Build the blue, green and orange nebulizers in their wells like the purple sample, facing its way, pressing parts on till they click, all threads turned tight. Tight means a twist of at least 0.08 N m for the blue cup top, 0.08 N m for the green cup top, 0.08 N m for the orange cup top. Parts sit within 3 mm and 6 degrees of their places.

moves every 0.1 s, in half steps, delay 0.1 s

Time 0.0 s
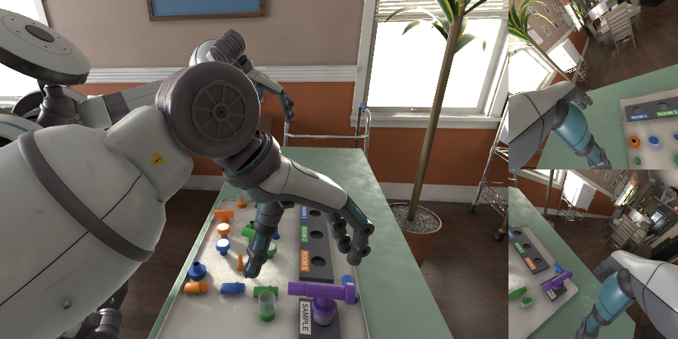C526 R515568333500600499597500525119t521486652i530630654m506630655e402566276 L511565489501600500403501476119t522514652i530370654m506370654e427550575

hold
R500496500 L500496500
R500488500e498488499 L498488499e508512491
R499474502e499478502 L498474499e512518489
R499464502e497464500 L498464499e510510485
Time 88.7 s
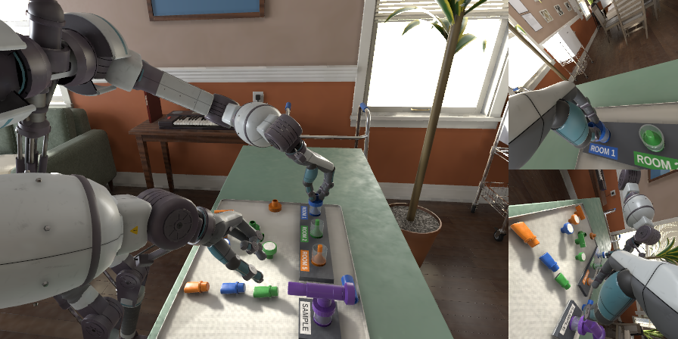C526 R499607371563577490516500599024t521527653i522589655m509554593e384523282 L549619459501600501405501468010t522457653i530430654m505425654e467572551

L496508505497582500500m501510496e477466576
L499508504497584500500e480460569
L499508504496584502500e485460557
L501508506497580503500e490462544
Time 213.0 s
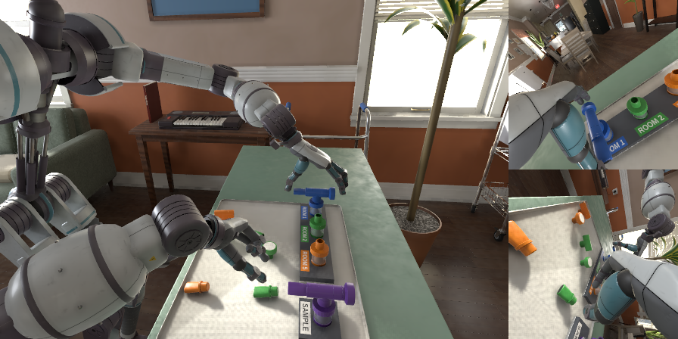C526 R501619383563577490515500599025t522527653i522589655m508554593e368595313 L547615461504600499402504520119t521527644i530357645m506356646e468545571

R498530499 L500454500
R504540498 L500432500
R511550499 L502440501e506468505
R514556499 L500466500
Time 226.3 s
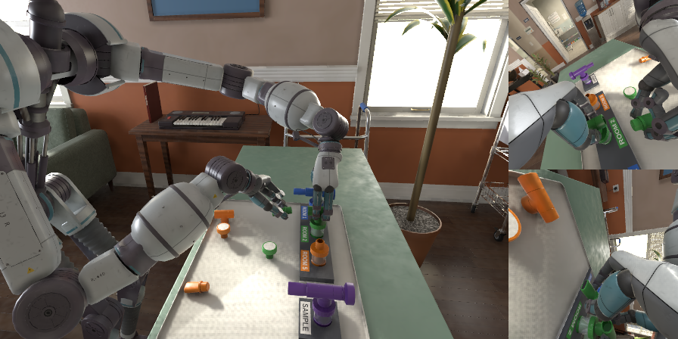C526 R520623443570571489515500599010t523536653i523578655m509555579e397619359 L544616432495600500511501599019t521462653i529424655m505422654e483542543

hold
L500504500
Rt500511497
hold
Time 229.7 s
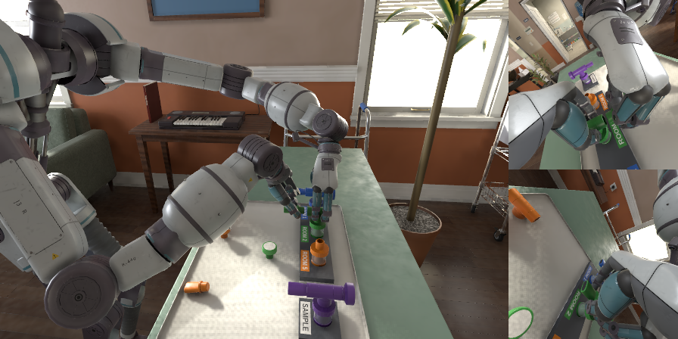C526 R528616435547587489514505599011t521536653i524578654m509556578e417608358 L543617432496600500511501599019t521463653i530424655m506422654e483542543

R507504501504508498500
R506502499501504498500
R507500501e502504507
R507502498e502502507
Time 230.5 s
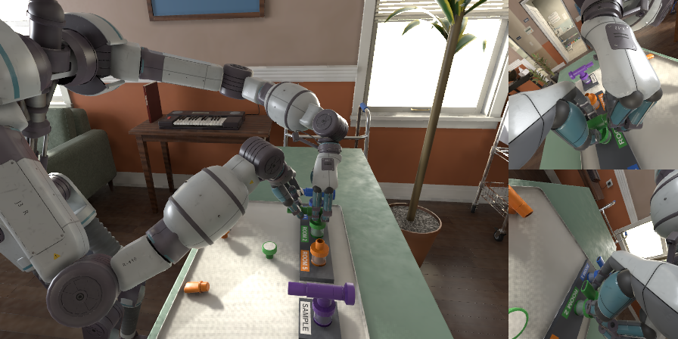C526 R531617435548587489518502598011t522536653i524578654m509556578e417609360 L544617432495600500510501599019t521463653i530425655m506422654e483542543

R510498498500492500500t501512497i501488496m500499501 L496504502500492500500
R510498498500492500500t501515496i501485495 L494504501500492500500
R510498498498494499500t501518495i502482494 L492504501500494500500
R510498498498494499500t501521494i503480493 L492504501500496500500
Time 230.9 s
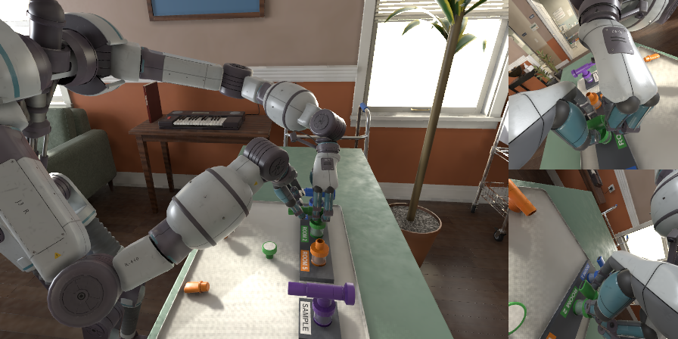C526 R532617435548587492512502599011t523536653i524578654m509556579e418608359 L543617432496600499505501600019t519462653i530425655m506421654e483541545

R510498498500498500500t500524493i504477492
Rt500526492i504475491 L497504500
R503498500501506498500 L500504500502506501500
R500500500501510498500 L500504500502510501500t507471490i499519493
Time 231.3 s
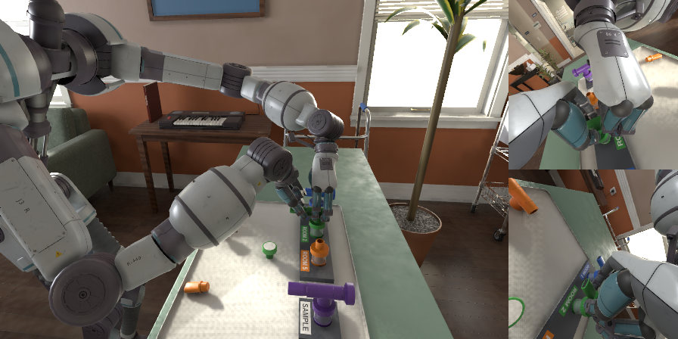C526 R533616434549587493510503599009t524537653i524578654m509555579e419607358 L543617432496600499503501600019t519462653i530425655m506421654e482541546

R499500502500510500500 L501504498500510500500e504498488
R499500502500508500500 L501504498500508500500
R499500502
R497502500500502500500 L500504500500502500500
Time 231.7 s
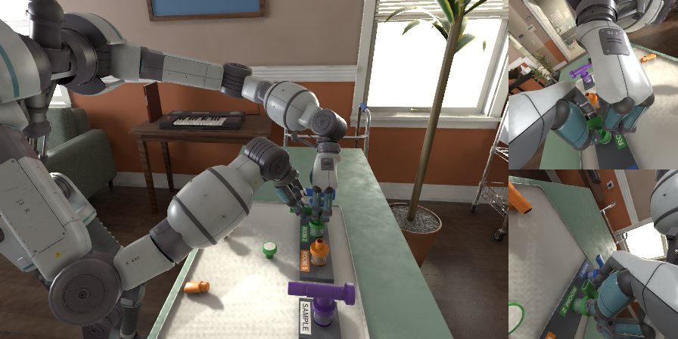C526 R533616434548587490516502599009t523537653i523578654m509555579e418608360 L543617432496600500509501600019t520463653i530424655m506421654e483541544

R500500500t501519494i503480493m500501499
Rt501515496i503483495
Rt500509498i501490497
Rt500503499i500496499m500499500
Rt500501500i500500499m500499501
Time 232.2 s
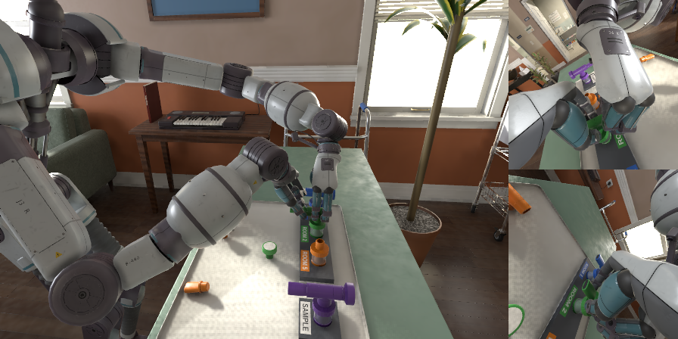C526 R533617434548587489517502598011t522536653i523579654m509556578e418608360 L543617432495600500510500600019t521463653i530424655m506422654e483541544

Rt500500499i500501500
hold
Rt500499500
Rt500498500i500502500
R498492499t500493501i499507500m500499504
R496482499t499490501i498512500m500499508
R488466498500504497500t499489500i498512500m500498509
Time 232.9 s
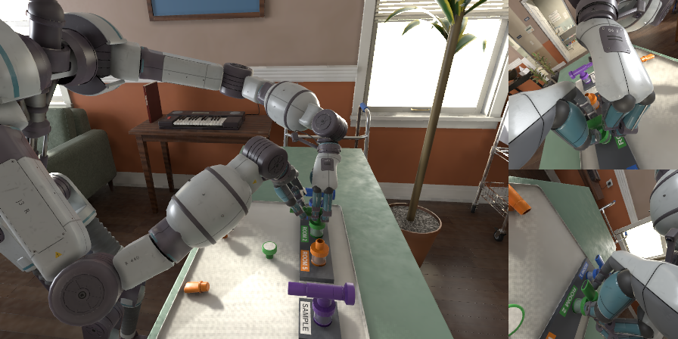C526 R532615434548587489517502598019t522531653i523585655m509555581e418608360 L543617432495600500510500600019t521463653i530424655m506422654e483541544

R478456495499508494500t499491500i499509500m500500508
R461460484497516487500m500501506
R445474473495526481500m500501504
R425508462491538472500e389556495
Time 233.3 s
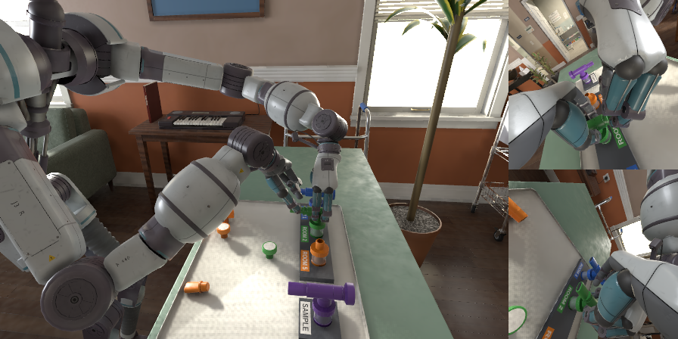C526 R526607432553583484526502597034t521520653i521596655m509554591e415609357 L543617432495600500510501600019t521463653i530424655m506422654e483541544

R414536456488544467500m500500501e352568508
R413556458485542467500
R424556464484538469500
R445550473486530479500
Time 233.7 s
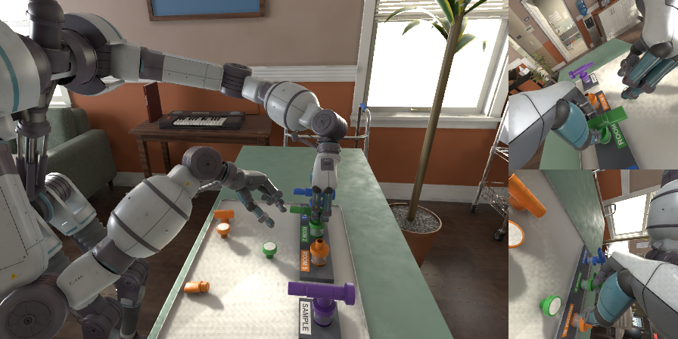C526 R510614422561569461553501585035t521520653i521596655m509554592e389621358 L543617432496600500510500600019t521463653i530424655m506422654e483541544

R464534484490520487500
R484516492493510492500
hold
hold
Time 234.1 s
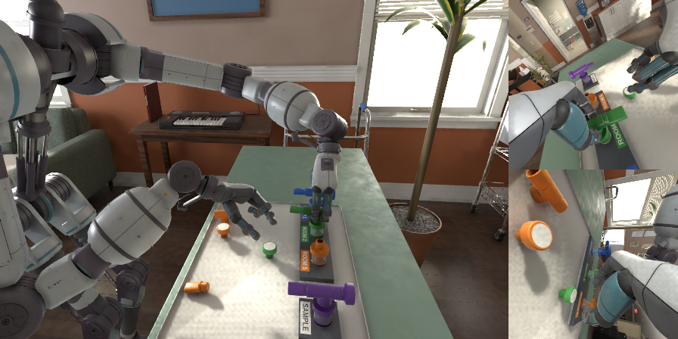C526 R503619419562560450563500578035t521520653i521596655m509554592e371626363 L543617432495600500510501600019t521463653i530424655m506422654e483541544

hold
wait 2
R503504500
hold
hold
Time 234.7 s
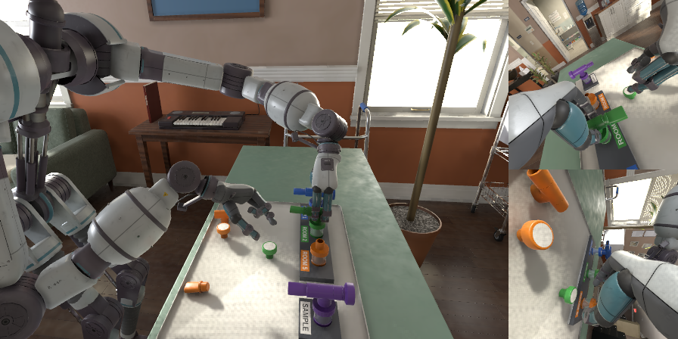C526 R503620419562560450563500578035t521520653i521596655m509554592e371626363 L543617432495600500510500600019t521463653i530424655m506422654e483541544

R500500500
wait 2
R499506502
R497514503
R500522500
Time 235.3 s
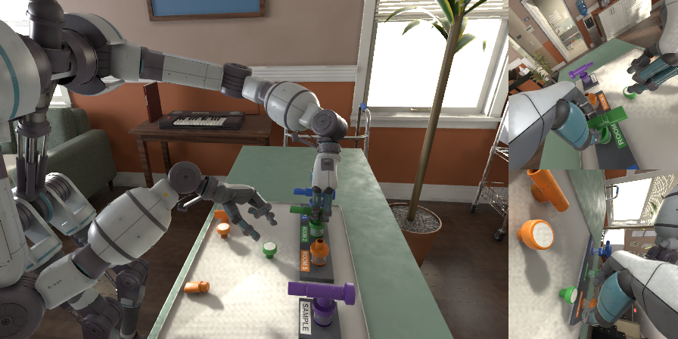C526 R503620419562560450563500578035t521520653i521596655m509554592e371626363 L543617432495600500510500600019t521463653i530424655m506422654e483541544

R505530497
R509540492
R513544490
R513542490
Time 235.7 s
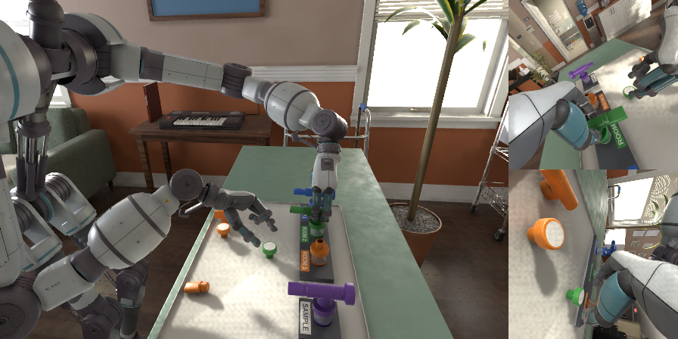C526 R504626418562560450563500578035t521520653i521596655m509554592e368626363 L543617432495600500510501600019t521463653i530424655m506422654e483541544

R511536493
R507526495
R505514497
R503508497
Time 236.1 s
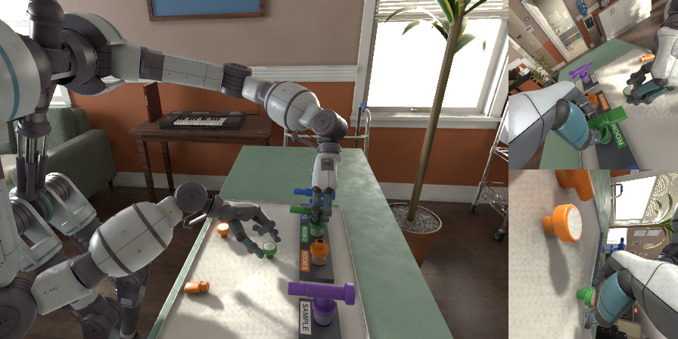C526 R506634416562560450563500578035t521520653i521596655m509554592e367626362 L543617432495600500510500600019t521463653i530424655m506422654e483541544

hold
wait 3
Rt500502500i500499500 Lt506473491i499519494
Rt500505500i500495500 Lt506475492i499517494m500508497
Lt506477493i499516495m500507497
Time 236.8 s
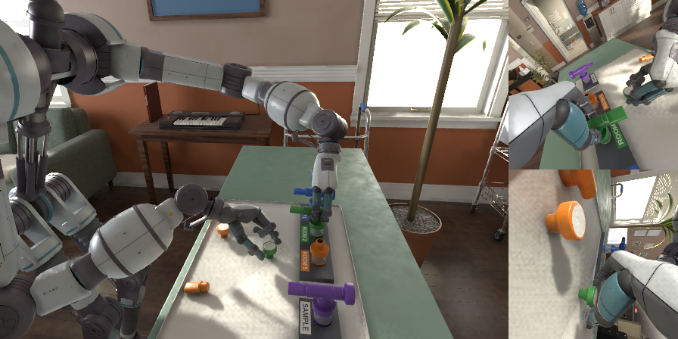C526 R506634416562560450563500578034t521520653i521596655m509554592e367626362 L543617432495600500510501600019t521463653i530424655m506422654e483541544

Rt500505500i500495500 Lt505479494i499515495
Rt500504500i500495500 Lt505480494i499514495m500506498
Rt500504500i500495500
Rt500504500i500495500 Lt504481495
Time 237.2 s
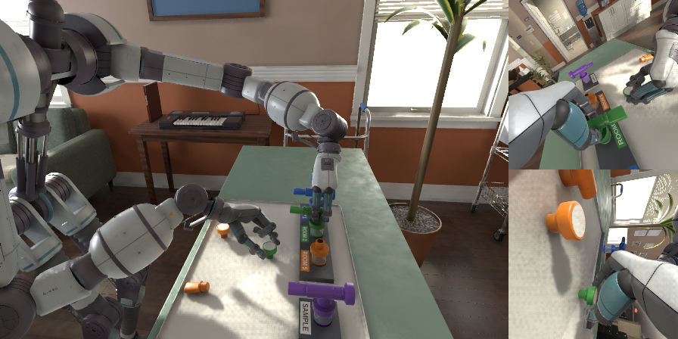C526 R506634416562560450563500578025t521526653i522589655m509554592e367626362 L543617432495600500510501599020t521463653i530424655m506422654e483541544

Rt500504500i500495500 Li500513496
Rt500501500i500499500
Rt501506499i501494499m500500499 Lm500505498
Rt501512497i502488497m500500496 Lt504482495i499513496
Rt501516496i502484496
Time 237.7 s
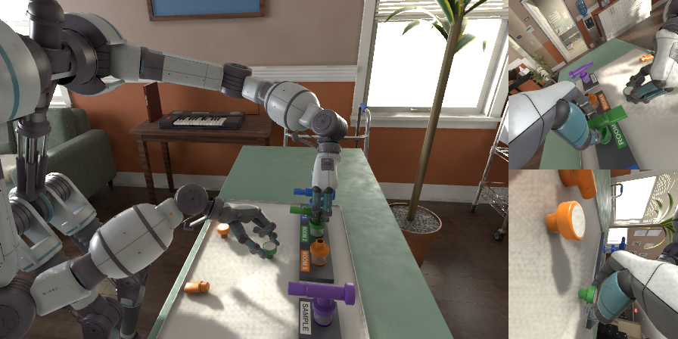C526 R506634416562560450563500578022t521528654i522587655m509554592e367626362 L543617432495600500510501600020t522463653i531424655m506422654e483541544

R500500500m500500496
R500494500t501517496i502484496m500500496 L500504500500504500500
R501484498m500500496 L502504501500508500500
R507474495502500504500m500500496 L500504500500516500500
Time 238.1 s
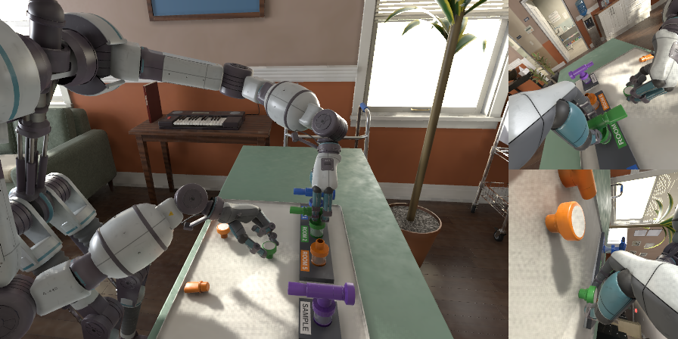C526 R506634416562560450563500578020t521530653i522585654m509555587e367626362 L543617432496600500511501599020t522463653i530424655m506422654e483541543

R512466489507502508500 L500504500500524500500
R527452476513504516500t502516497m500500496 L501504498500532500500t502482495
R542440464520504526500 L501504498500538500500
R562426452529504537500m500500497 L502504501502542501500e513500452
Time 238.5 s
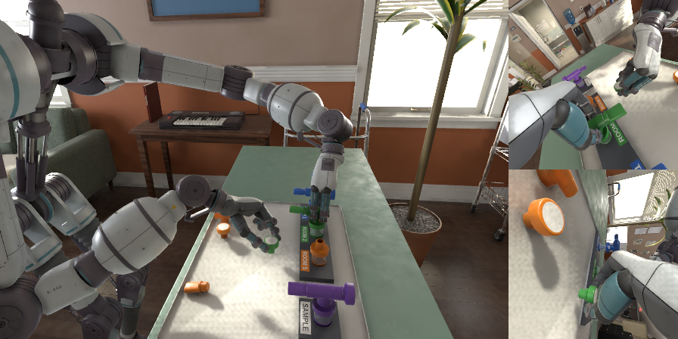C526 R509627414558566452564500577020t521530653i522585654m509555583e373624360 L543617432496600500526501596020t523463653i530423655m506423654e484543539

R573418446537506543500m500501498 L502504501502542501500
R578414442540508546500 L503504500500540500500t500482495
R578418445541508548500 L500504500500538500500
R581434455542506547500 L500504500503532500500
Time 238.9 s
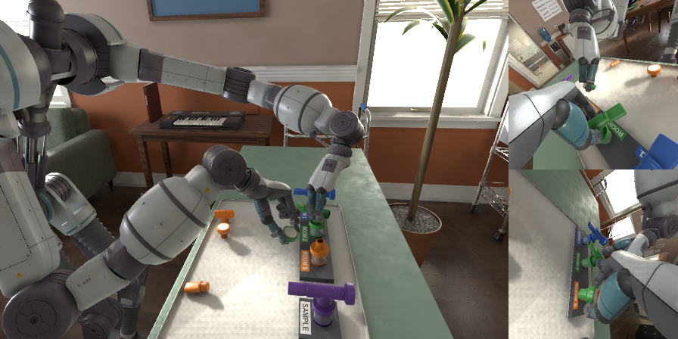C526 R521612404535588469567500575020t521530653i522585654m509555579e400616357 L543617432496600501553501585020t523463653i530423655m506423654e487543530

R580456465543506545500e619442527 L501504498503524500500
R578486486543508545500e602450542 L501504498500516500500
R577510506542508544500e593446532 L502504501500508500500
R578530525540508543500e583442516
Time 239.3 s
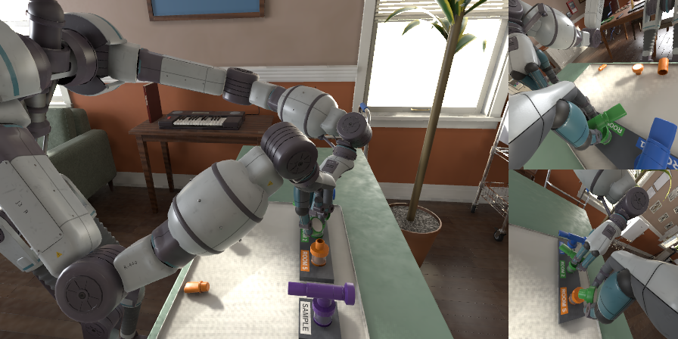C526 R536603398502600498570501572020t521530653i522585654m509556579e425605362 L543617432497600502567501574020t522463653i530424655m506423654e488543523

R578540530541508541500e576434502
R576546536543508540500e571430501
R571548537541508536500e569434517
R556544535533508526500 Lt499482495
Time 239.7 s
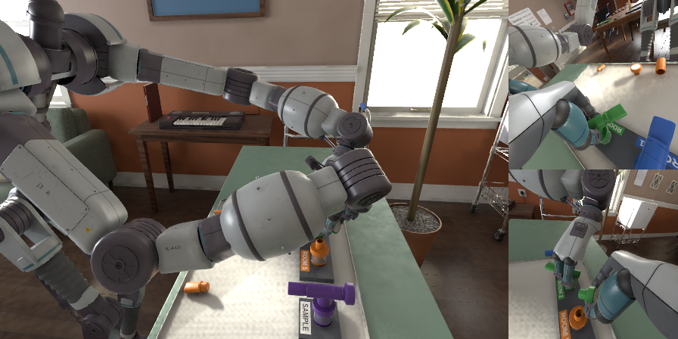C526 R550609406471592528572502569020t521530653i522585654m509556579e443590364 L543617432497600503568500574020t522463653i530424655m506423654e488543523

R541540536523506519500
R520528532512504510500
R503518528
R491510521500502500500
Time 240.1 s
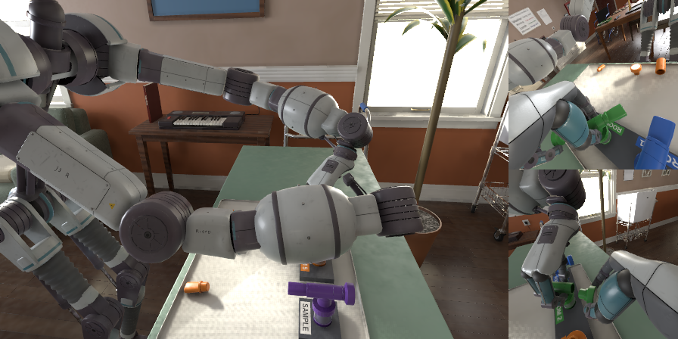C526 R559616414458578546574501567020t521530653i522585654m509556579e453581372 L543617433496600503568500573020t522463653i530424655m506422654e488543523

R489506517
R494502508
hold
hold
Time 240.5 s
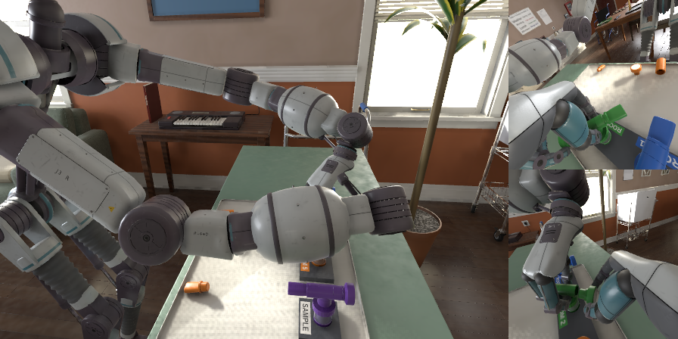C526 R557617417458578546575501566020t521530653i522585654m509556579e451584373 L543617433496600503568500574020t521463653i530424655m506422654e488543523

hold
R505502507503496500500
R507500511503492500500
R503500513503494500500
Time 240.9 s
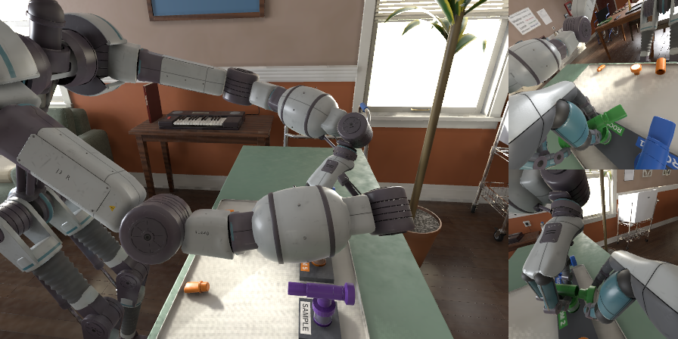C526 R557617418458578546574500567020t521530653i522585654m509556579e451584373 L543617432496600503568500573020t521463653i530424655m506422654e488543523

R498500509
R493502505
R493498505
R495500506 L501504498500502500500
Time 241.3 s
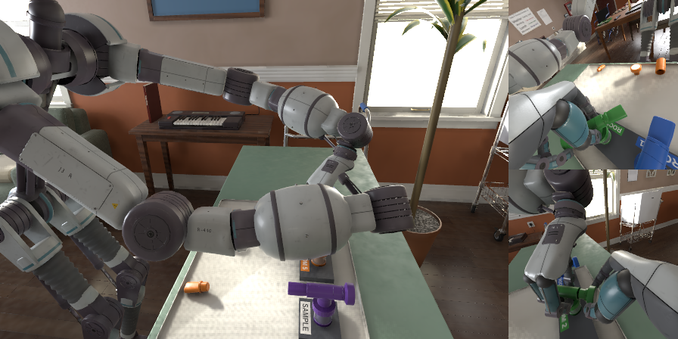C526 R557616420457578546573500569020t521530653i522585654m509556579e452583374 L543617433496600503568500573020t521463653i530424655m506422654e488543523

R494502508
R494500508500502500500
R492502509 L503504497500502500500
R494500508t504517496m500500499
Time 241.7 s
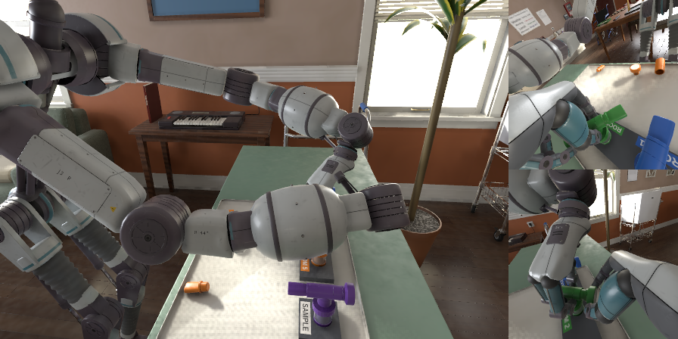C526 R555616421457578546573500568021t520529653i523585654m509556579e450585374 L543617433496600503568500573020t521463653i530424655m506422654e488543522

R494502508
R496500505
R499500504
Lt499483495
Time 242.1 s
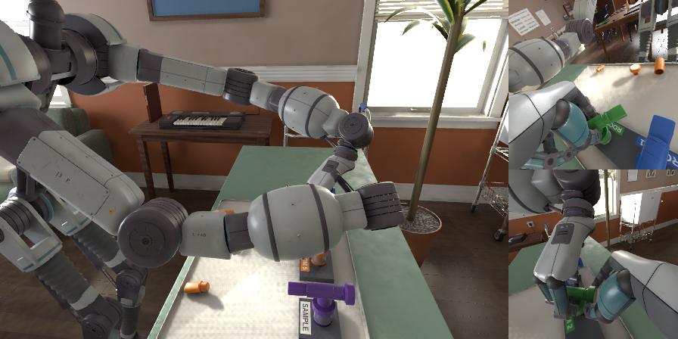C526 R554616422457578546573500568021t521529653i523585654m509556578e449587374 L544617432496600503569500572020t521463653i530424655m506422654e488543521

R500502503
L501504498
hold
L500500500
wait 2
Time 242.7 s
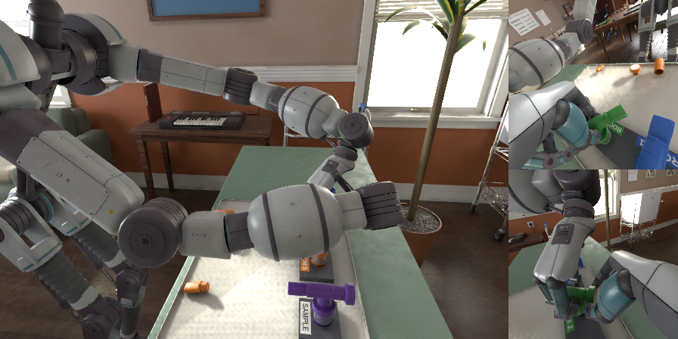C526 R554616423457578546573500568021t521529653i523585654m509556578e449587375 L543617433496600503569500572020t521463653i530424655m506422654e488543522

L501502498
L500500500
hold
hold
hold
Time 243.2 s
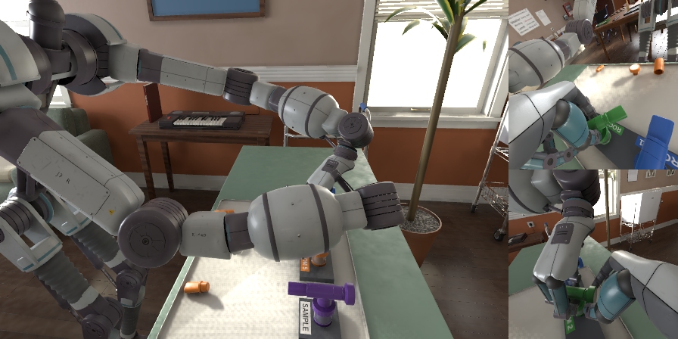C526 R554616423457578546573500568021t521529653i523585654m509556578e449587375 L543617433496600503569500572020t521463653i530424655m506422654e488543522

Rt503516497i502485497 Li500512496
Rt502508499i501493499 L501502498t500492498i500506498m500502499
R500502500t500500499i500501500 L501504498t500501500i499500500m500499500
Rt500499500 Li500499500
L500502500i500499500m500499500
R503502500t500499500i500501500 L500502500t499500500i500499500m500499500
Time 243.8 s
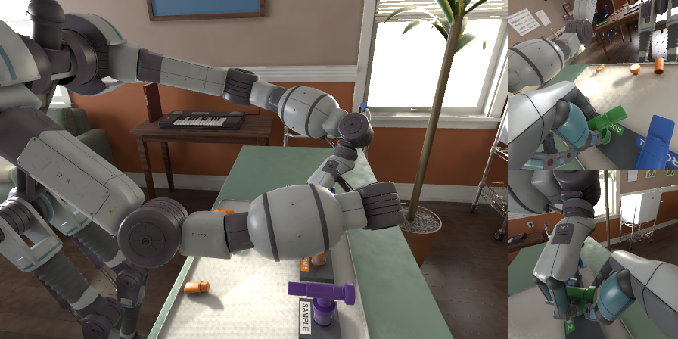C526 R554616423457578546573500568023t521528653i522587654m509556578e449587375 L543617432496600503569500572023t521465654i530423655m506421654e488543522

Lt500501500i500499500m500498500
R501496498t500495500i499505500m500500502 Lt500505500i500494500m500495500
R503486497t501493500i499507500m500499507 Lt500509499i500488499m500491500
R505474494t500495500i499506500 Lt501510499i500487499m500489500
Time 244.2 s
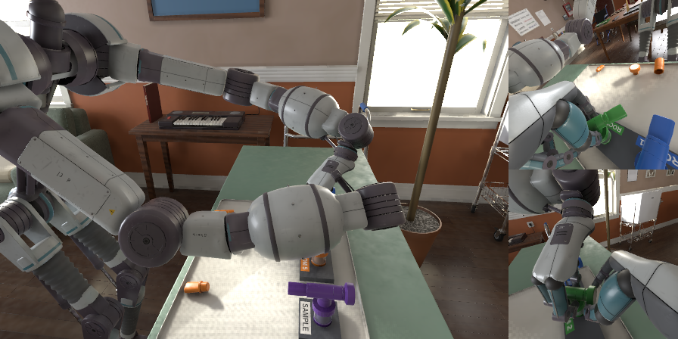C526 R554616423457578546573500568026t521526653i522588654m509556579e449587375 L543617432496600503569500572027t521467654i530421655m506419654e488543522

R506466492i500504500m500500507 Lt501510500i500489500m500488501
R507472488i500502500m500500507 Lt501509500i500490500m500488500
R507484482m500500507 Lt500510500i500490500m500489500
R511496468 L500498500t500511500i500490500m500489500
